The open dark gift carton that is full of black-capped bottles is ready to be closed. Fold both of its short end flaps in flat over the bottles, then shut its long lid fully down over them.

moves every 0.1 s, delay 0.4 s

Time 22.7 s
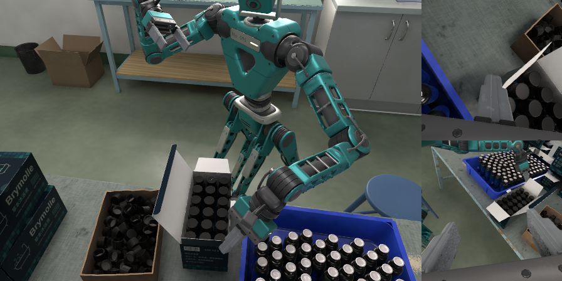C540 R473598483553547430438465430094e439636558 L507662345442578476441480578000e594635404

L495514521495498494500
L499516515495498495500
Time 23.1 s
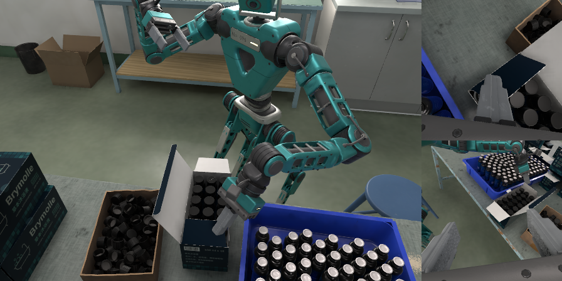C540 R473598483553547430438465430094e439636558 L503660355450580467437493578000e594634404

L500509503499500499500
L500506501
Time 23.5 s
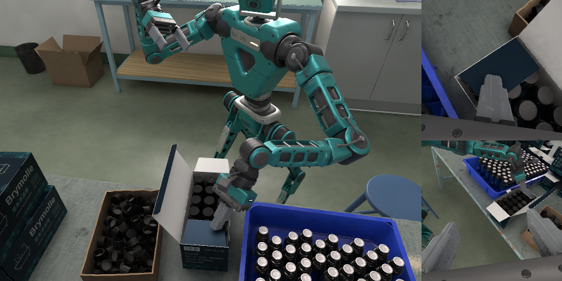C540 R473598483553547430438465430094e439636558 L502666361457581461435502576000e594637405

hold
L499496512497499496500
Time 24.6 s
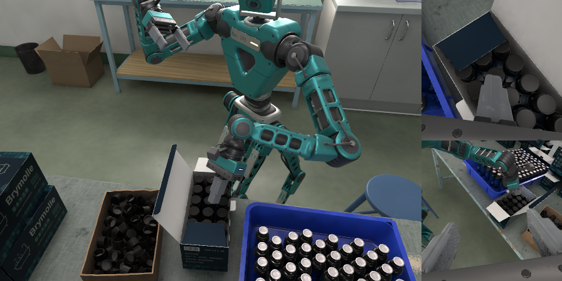C540 R473598483553547430438465430094e439636558 L501664383467581451434517573000e589641406

L500502541499500498500e471497497
L500503534500499498500e473493496
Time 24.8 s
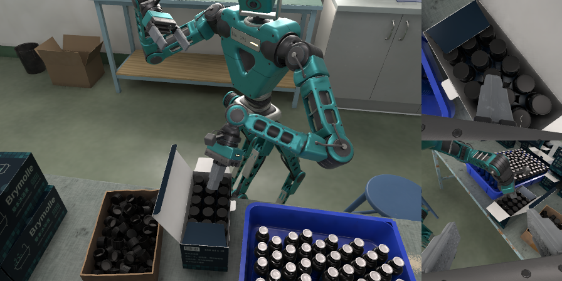C540 R473598483553547430438465430094e439635558 L500663394469580448434521572000e585643406

L500504533500500498500e469478490
L499508535499500498500e460464487
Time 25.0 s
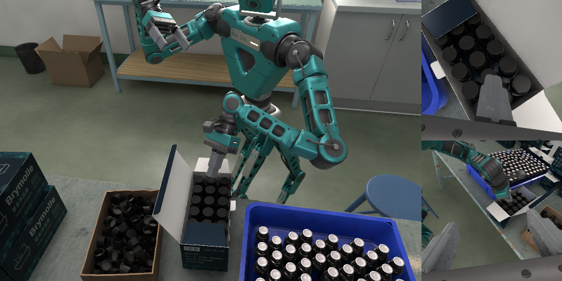C540 R473598483553547430438465430094e439635558 L500662405472580447433524571000e579641405

L500513537499499498500e453462491
L499519531499499498500e455470500
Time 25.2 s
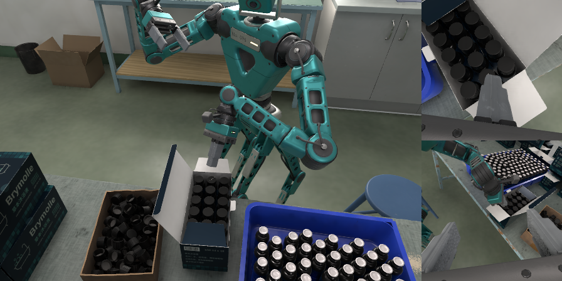C540 R473598483553547430438465430094e439636558 L500662414473579445434526570000e573641404

L496527519499499498500e467484504
L493530506e481492504
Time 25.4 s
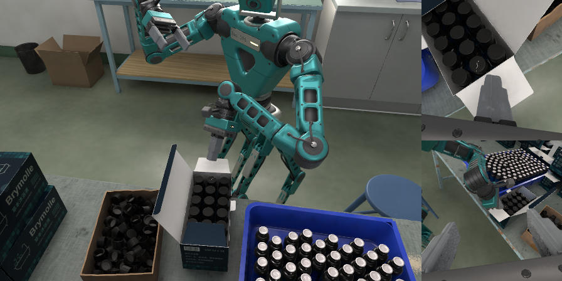C540 R473598483553547430438465430094e439635558 L500663422474579445434527570000e566636402

L493525494e494491500
L495514489e501487496
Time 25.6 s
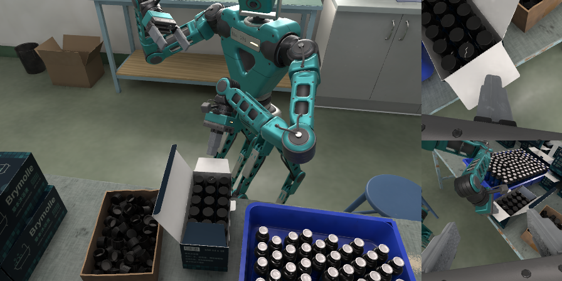C540 R473598483553547430438465430094e439635558 L500665428475579444434528570000e555628400

L497502490e503488496
L499493493e502486496
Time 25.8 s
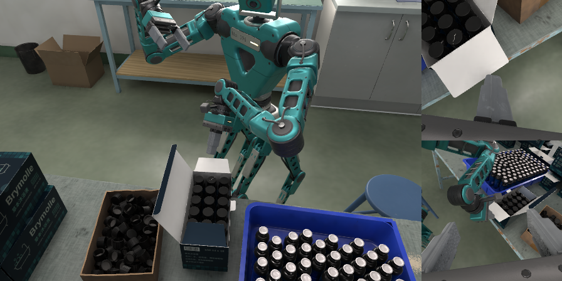C540 R473598483553547430438465430094e439635558 L499671434476578442434530568000e547624401

L500486496e499480496
L500481495e498475497
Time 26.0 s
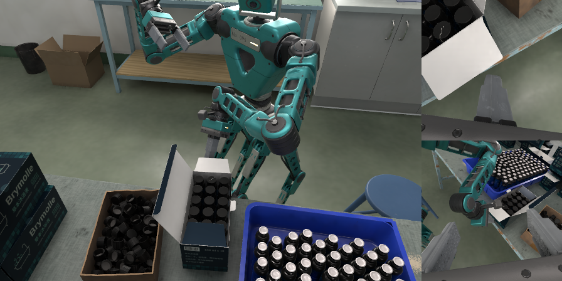C540 R473598483553547430438465430094e439635558 L497677433477578442434531568000e545622401

L500478491e501471497
L499476488e508471494
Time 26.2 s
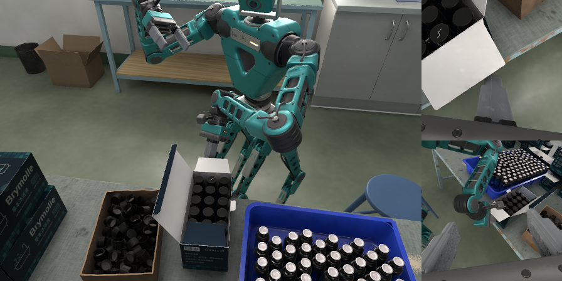C540 R473598483553547430438465430094e439636558 L497678431477578442434530568000e546619400

L499473485
L498475480501500501500
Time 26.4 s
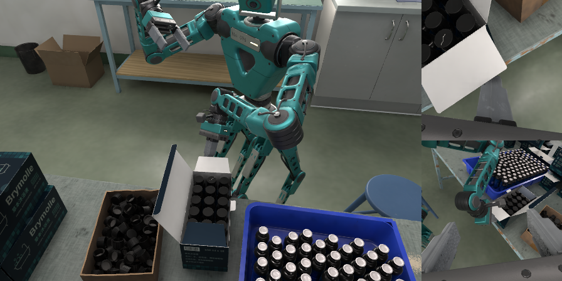C540 R473598483553547430438465430094e439636558 L497675430477579443434530569000e546615400

L498481473502499502500
L498489469502498504500
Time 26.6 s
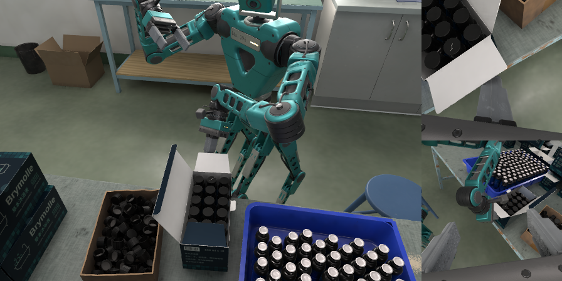C540 R473598483553547430438465430094e440635559 L497670429477579443434530569000e546609399

L499499468502498504500
L499508470502498504500
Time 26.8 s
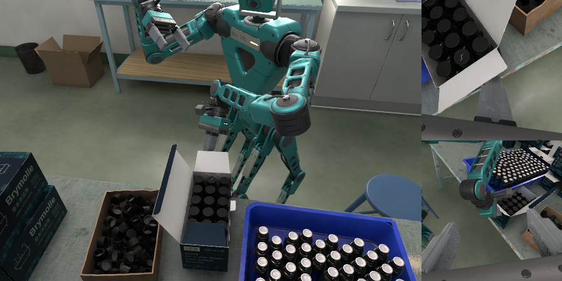C540 R473598483553547430438465430094e440635559 L496664425477579443434530569000e549603397

L499515475503498504500
L499517482503498504500
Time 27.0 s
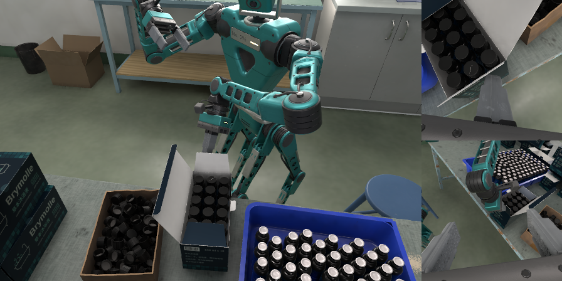C540 R473598483553547430438465430094e440635559 L496660420476579444433528569000e556601395

L499515489502498503500
L499511494501499502500
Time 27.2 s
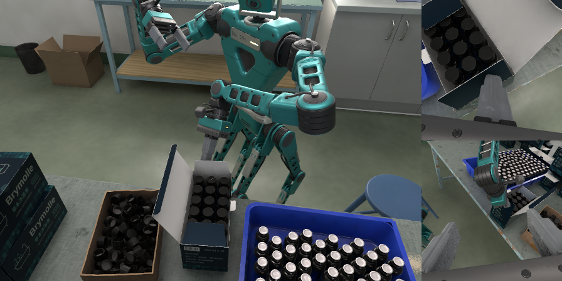C540 R473598483553547430438465430094e440635559 L495659413474579445431525568000e563600394

L499507497
L500504499500500501500
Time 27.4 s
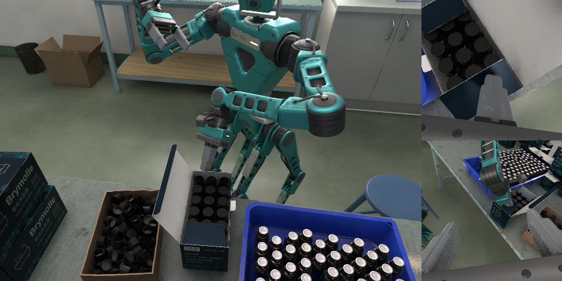C540 R473598483553547430438465430094e440635559 L495662408473580446430522567000e568602394

hold
hold
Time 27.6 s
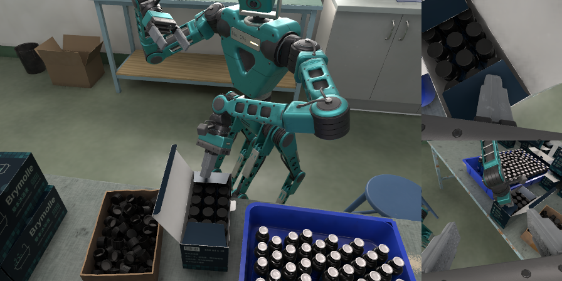C540 R473598483553547430438465430094e440635559 L495666404472580447428518567000e570604393

L495489499501499501500
L489475497e496488499
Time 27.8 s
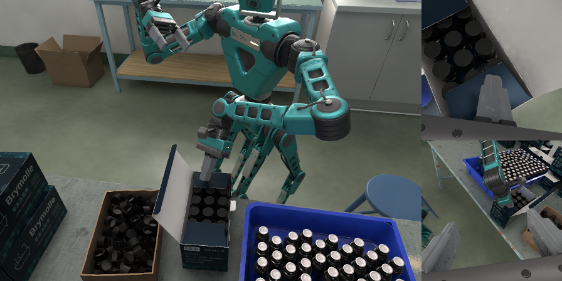C540 R473598483553547430438465430094e440635559 L495668403471580448427517567000e570604393

L485464496501499502500e496482500
L483458495502499503500
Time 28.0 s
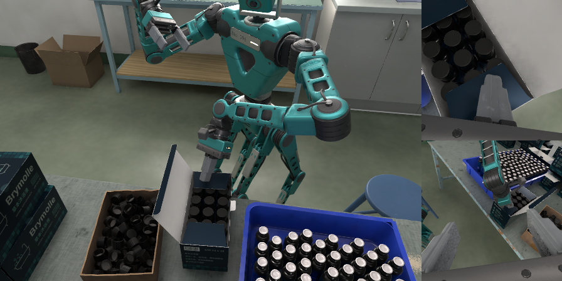C540 R473598483553547430438465430094e440635559 L495668403470580447427517567000e571605393

L481455494503498504500
L478456493503498504500
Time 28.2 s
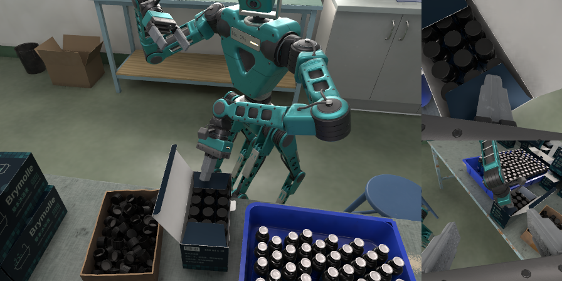C540 R473598483553547430438465430094e440635559 L494666403470580448427516566000e571604393

L472462491502498503500
L465470490502498503500
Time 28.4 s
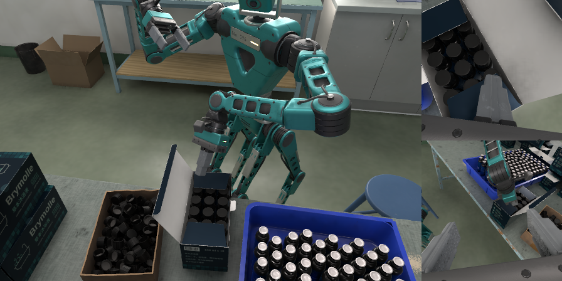C540 R473598483553547430438465430094e440635559 L491659402469580448426514566000e569600394

L459486488502498504500e472492505
L457501487502499504500
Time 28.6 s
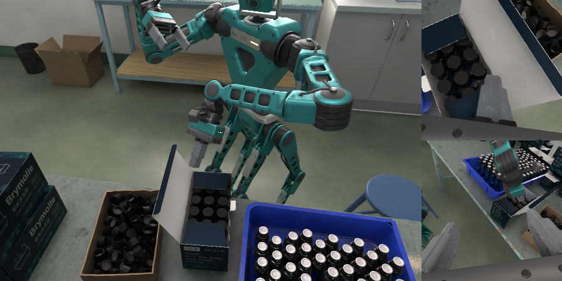C540 R473598483553547430438465430094e440635559 L488651401468580449425512565000e569597394

L464516488502499504500
L474525489501499503500
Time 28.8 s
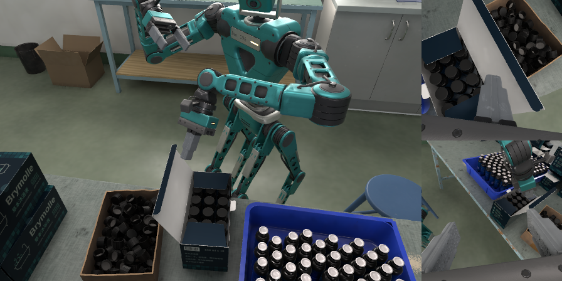C540 R473598483553547430438465430094e440635559 L481640399467580451424508564000e565594394

L485526490500499502500
L493522492
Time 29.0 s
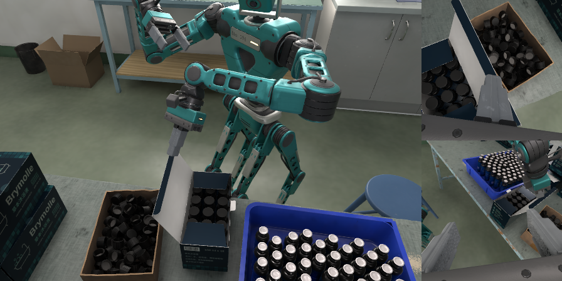C540 R473598483553547430438465430094e440635559 L474636397466580451423505563000e559592395

L503515495
L513507497
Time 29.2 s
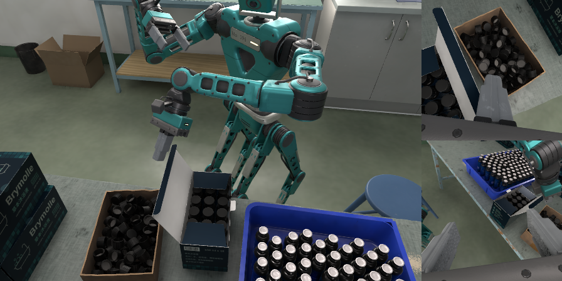C540 R473598483553547430438465430094e440635559 L465637395464580453422502563000e553593397

L519498498
L523493498
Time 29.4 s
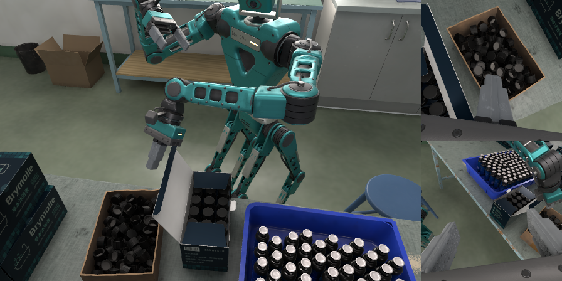C540 R473598483553547430438465430094e440635559 L460643392463580453421500562000e550596397

L530491497
L536491496
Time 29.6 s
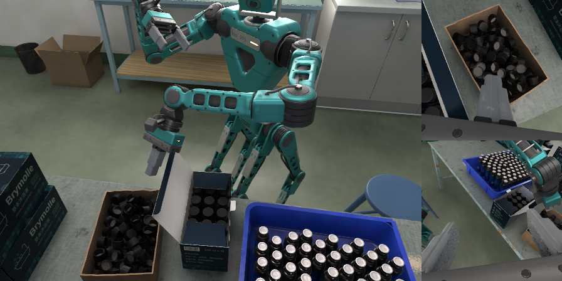C540 R473598483553547430438465430094e440635559 L459647391463580453421500562000e551598397

L541494494501500499500
L543498491501499499500
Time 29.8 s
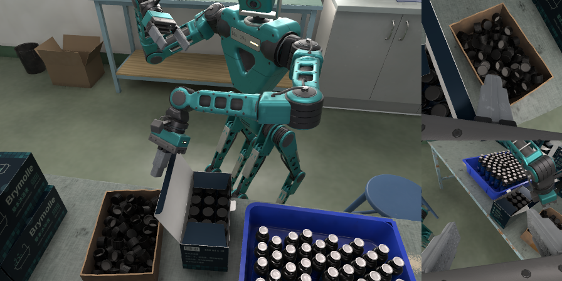C540 R473598483553547430438465430094e440635559 L464648390463580453421500562000e555598396

L542505488501499499500e543500502
L540512488501499499500
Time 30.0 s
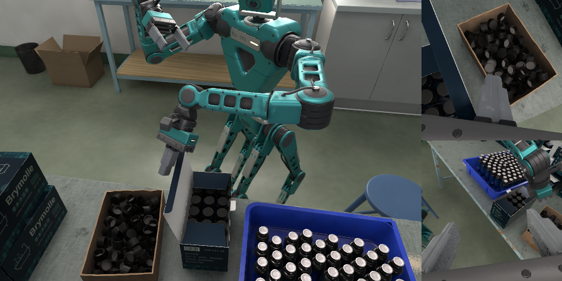C540 R473598483553547430438465430094e440635559 L470646389463580452421500562000e561597394

L535519490501499499500
L531523492501499499500
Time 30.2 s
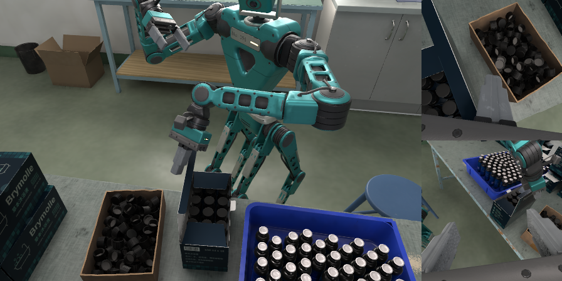C540 R473598483553547430438465430094e440635559 L479644388463580453421500562000e570597394

L525525495501499499500
L519526498
